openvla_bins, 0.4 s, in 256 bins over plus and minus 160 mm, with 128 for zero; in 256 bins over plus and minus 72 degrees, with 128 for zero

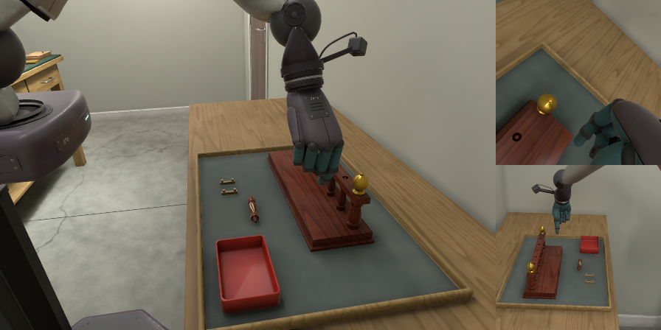R 117 6 538, -1 72 69, 28 66 -69, 21, tips 15 21 124, 15 72 126, 6 43 74, -10 40 66, -22 39 60. Base. Camera 1265, -2 -88 -48

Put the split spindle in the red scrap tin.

104 135 140 138 102 100 29 128 131 128 128 125 127 128 128 128 128 128 128 128 128 128 128 128 128
